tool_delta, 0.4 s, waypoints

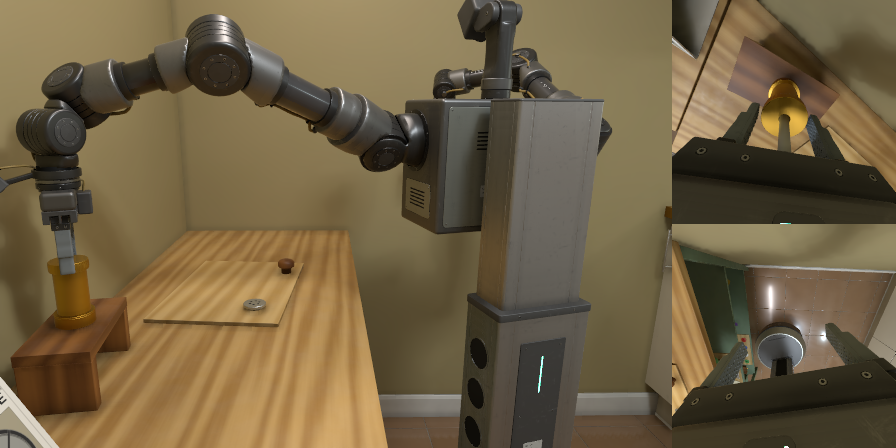R 363 201 1674, 0 100 0, 96 0 28, 110. L -442 247 767, 0 100 0, -43 0 90, 67. Base. Camera 1283, 0 23 97, 100 0 0

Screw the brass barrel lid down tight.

R500500500 L501501501500500501483 B500500500
